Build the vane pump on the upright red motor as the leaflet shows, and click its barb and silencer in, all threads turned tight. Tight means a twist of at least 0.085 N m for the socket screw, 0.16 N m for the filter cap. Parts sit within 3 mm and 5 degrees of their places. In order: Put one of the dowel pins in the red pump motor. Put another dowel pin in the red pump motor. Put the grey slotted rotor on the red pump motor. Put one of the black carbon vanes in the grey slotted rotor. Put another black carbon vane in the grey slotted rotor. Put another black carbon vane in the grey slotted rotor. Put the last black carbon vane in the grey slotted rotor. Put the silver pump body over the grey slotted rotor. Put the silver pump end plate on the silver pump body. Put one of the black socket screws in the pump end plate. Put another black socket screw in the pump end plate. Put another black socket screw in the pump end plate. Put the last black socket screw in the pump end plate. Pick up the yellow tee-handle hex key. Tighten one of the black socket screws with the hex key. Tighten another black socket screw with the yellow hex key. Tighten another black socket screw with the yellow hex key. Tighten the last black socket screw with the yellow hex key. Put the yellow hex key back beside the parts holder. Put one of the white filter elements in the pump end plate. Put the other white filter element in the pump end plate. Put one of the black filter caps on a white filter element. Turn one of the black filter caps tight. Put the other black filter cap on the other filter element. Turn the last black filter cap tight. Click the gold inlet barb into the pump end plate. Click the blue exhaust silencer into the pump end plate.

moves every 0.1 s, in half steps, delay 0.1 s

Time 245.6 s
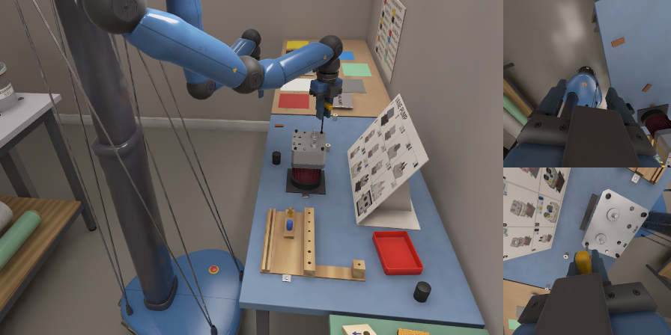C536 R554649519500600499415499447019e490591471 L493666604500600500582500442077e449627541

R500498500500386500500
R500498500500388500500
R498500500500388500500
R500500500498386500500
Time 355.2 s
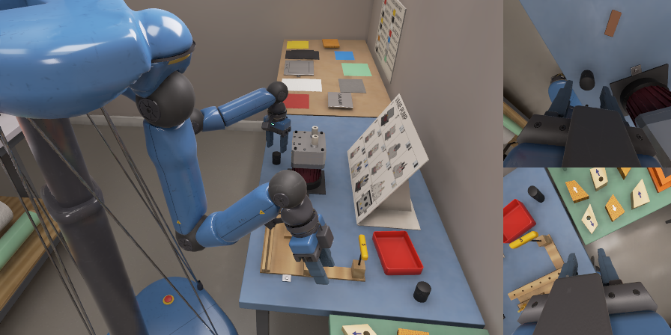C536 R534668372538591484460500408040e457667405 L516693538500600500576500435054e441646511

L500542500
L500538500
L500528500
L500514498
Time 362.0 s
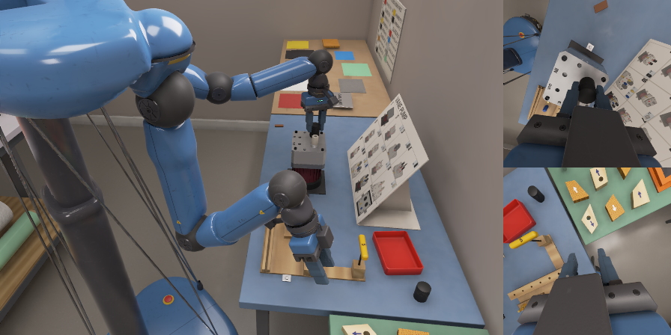C536 R534668372538591484460500408040e457667405 L547658513500600500600500509031e468613502

L500502500500616500500
L500502500500618500500
L502502500500618500500
L502502500500616500500
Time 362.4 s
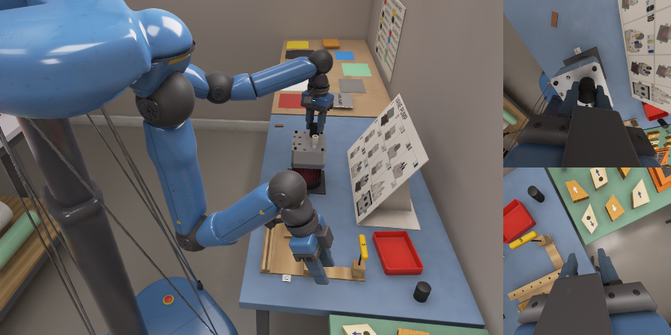C536 R534668372538591484460500408040e457667405 L547658513500600500569500428031e468613502

L500502498500616500500
L500502498500616500500
L500502498500616500500
L500502498500618500500
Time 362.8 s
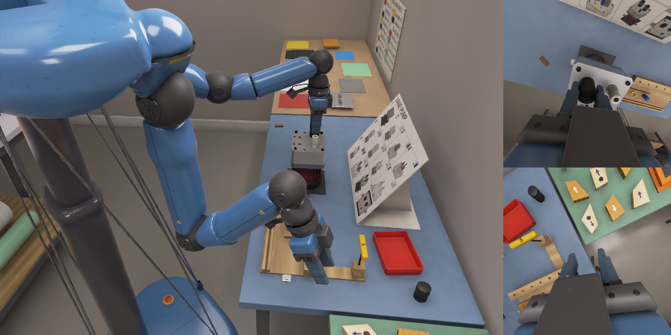C536 R534668372538591483460500408040e457667405 L547658513500600500488500401031e468612502

L500502498500618500500
L500502498500616500500
L500502498500616500500
L500502498500616500500
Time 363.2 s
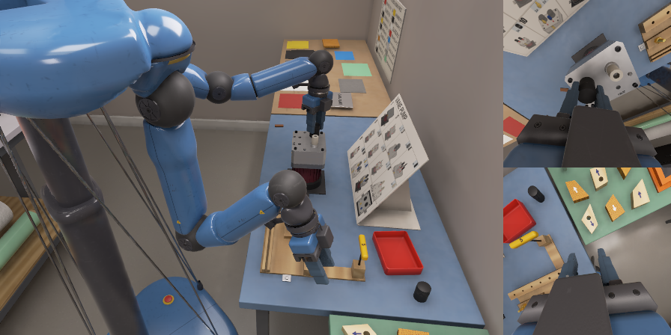C536 R534668372538591483460500408040e457667405 L547658513500600500415500448031e469612502

L498502498500618500500
L498502498500618500500
L498502500500616500500
L498502500500616500500
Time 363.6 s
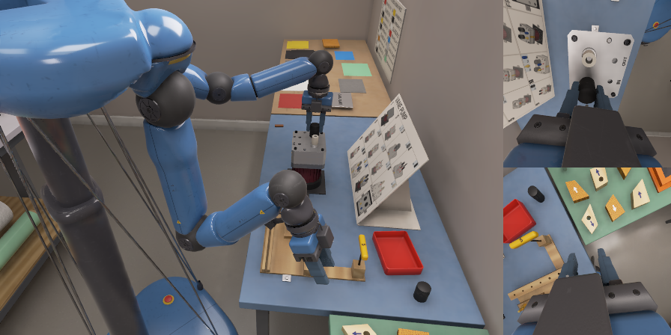C536 R534668372538591483460500408040e457667405 L546658513500600500406500535031e468613502

L498502500500618500500
L498502500500610500500
L498502500500566500500
L500502500500522500500
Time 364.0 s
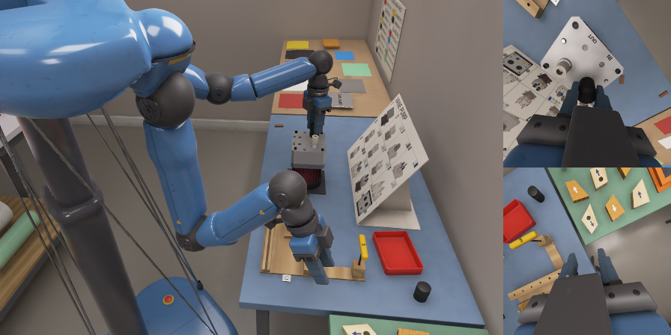C536 R534668372538591483460500408040e457667405 L546658513500600500462500592031e468613502

hold
hold
L498502500500498500510
L498502500500498500509
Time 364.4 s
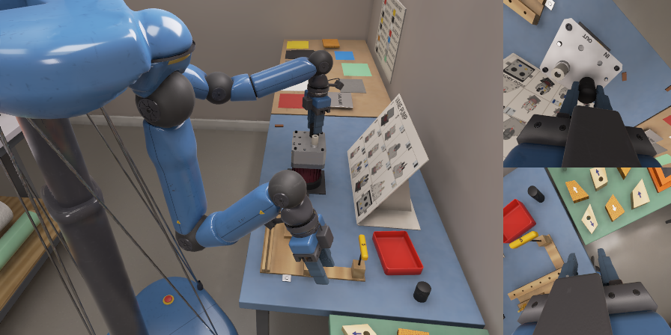C536 R534668372538591484460500408040e457667405 L546658513500600500466500594031e468613502

hold
hold
hold
L500498500500500500500
L500498500500492500500
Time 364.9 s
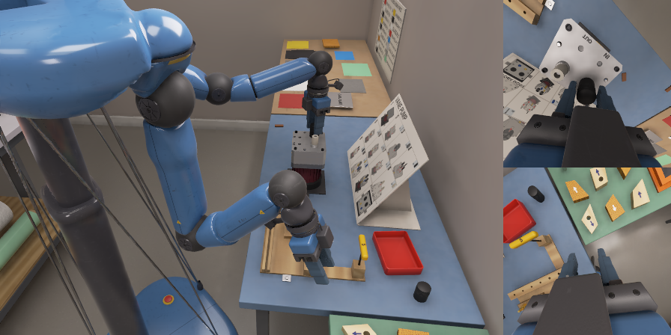C536 R534668372538591483460500408040e457667405 L546659513500600500465500594040e468613502

L500498498500450500500
L500498498500406500500
L500498500500388500500
L500498500500384500500
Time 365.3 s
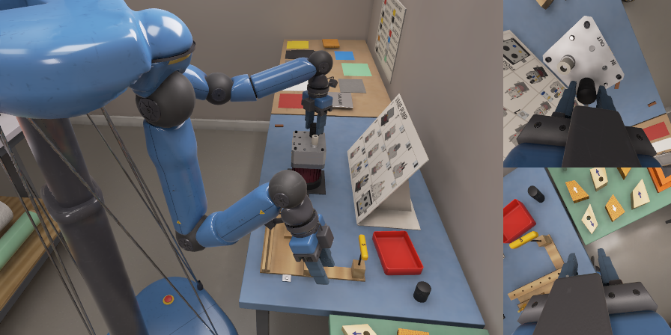C536 R534668372538591483460500408040e457667405 L546658513500600500433500574040e468613502

L500500500500384500500
L502500500500384500500
L502498500500382500500
L500498500500384500500
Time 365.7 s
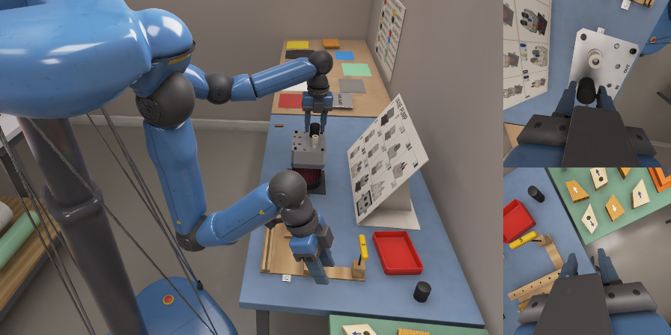C536 R534668372538591483460500408040e457667405 L546658513500600500400500495040e468613502

L500500500500384500500
L500500500500384500500
L500498500500384500500
L500498500500384500500
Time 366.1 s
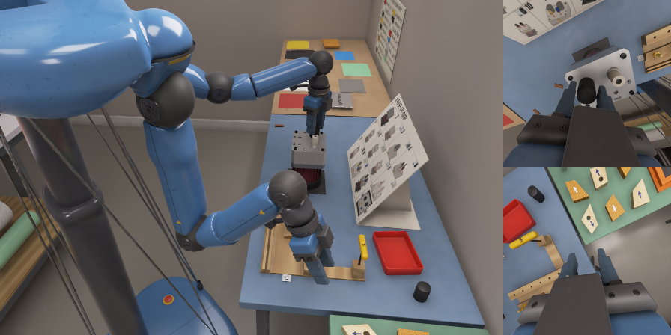C536 R534668372538591483460500408040e457667405 L547658513500600500442500419040e468613502

L500500500500384500500
L500500500500384500500
L500500502498382500500
L500498502500382500500
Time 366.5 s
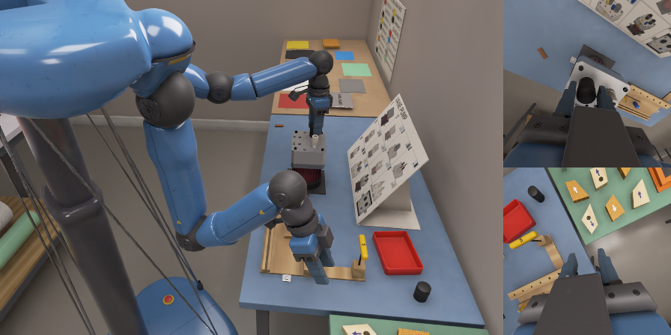C536 R534668372538591483460500408040e457667405 L547658513500600500527500404040e468613502

L498498500500384500500
L498500500500384500500
L498500500500384500500
L500498500500392500460
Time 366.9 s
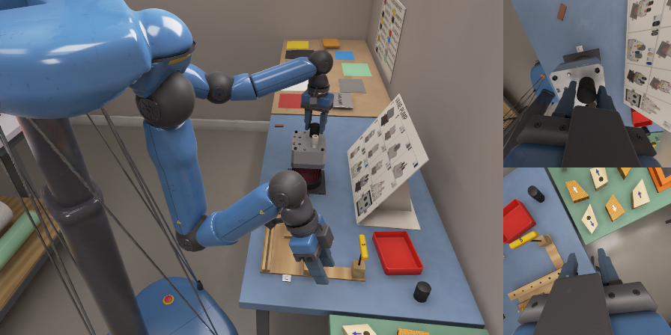C536 R534668372538591483460500408040e457667405 L547658513500600500592500462040e468613503

L500500500500434500500
L500500500500478500500
hold
hold
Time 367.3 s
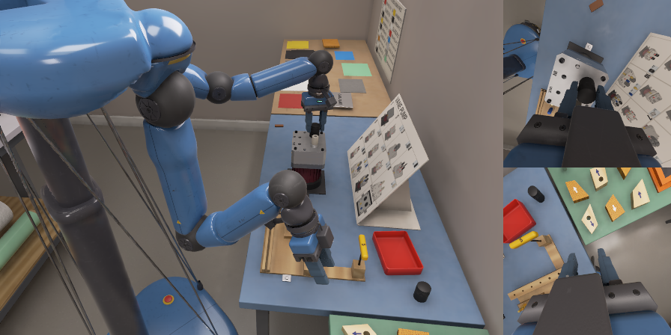C536 R534668372538591484460500408040e457667405 L547658513500600500599500513032e468613503

hold
L500500500500508498500
L500500500500550498500
L500500500500594500500
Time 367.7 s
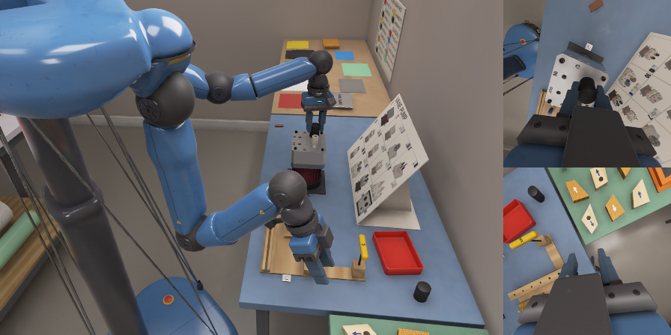C536 R534668372538591483460500408040e457667405 L546658513500600500599500510032e468613503

L500502500500612500500
L502502500500616498500
L502502498500616500500
L500502498500616500500
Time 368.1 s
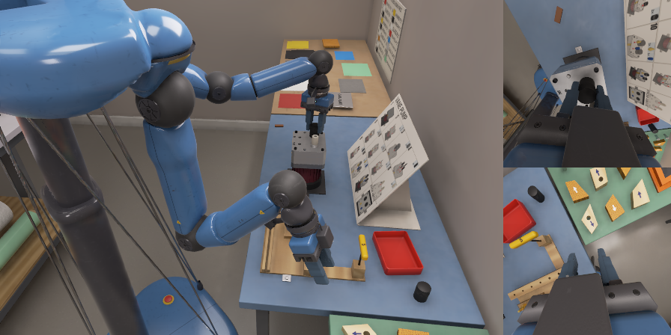C536 R534668372538591484460500408040e457667405 L547658513500600500577500436032e468612503

L500502498500616498500
L500502498500616500500
L500502498500618500500
L500502498498618500500
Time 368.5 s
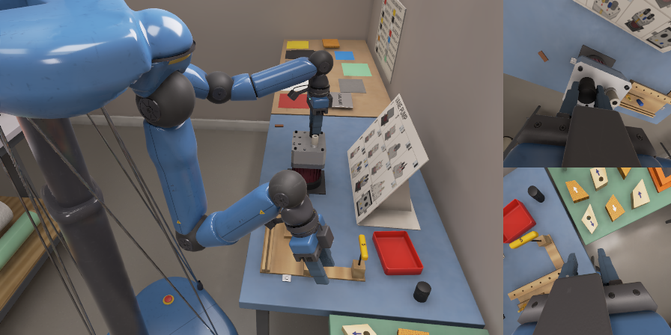C536 R534668372538591483460500408040e457667405 L547658513500600500498500400032e469612502

L500502498498616500500
R500500500 L500502498500616500500
L498502498500618500500
L498502498500618500500
